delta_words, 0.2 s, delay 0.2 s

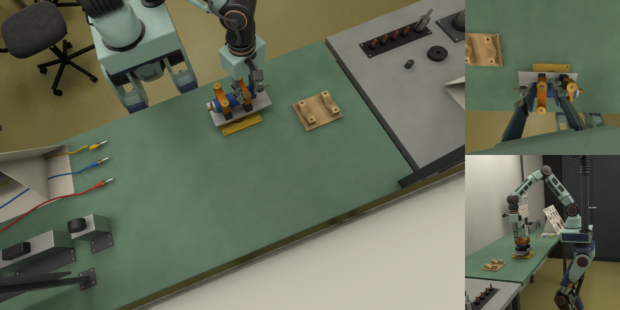R -28 641 442, 0 100 0, -79 0 -62, 36. Base. Camera 789, -10 93 36, 99 11 0

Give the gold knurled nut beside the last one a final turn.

R down 1 ccw 1 close 36 B500500500
